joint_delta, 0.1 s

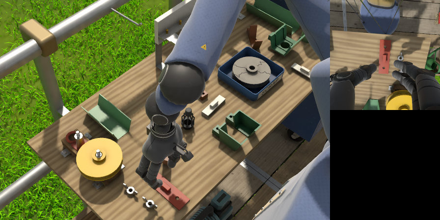R joints 127 7 -99 132 -61 24 123, 422 123 100, 0 1 -100, -8 100 1, 42, tips 0 -33 177, 15 32 178, -15 30 178. Torso joints 444. Camera 2 493 1066, 46 -41 -79, -67 -75 0

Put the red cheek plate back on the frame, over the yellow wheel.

R492497493507504485505492t500505500i500495500m500496500
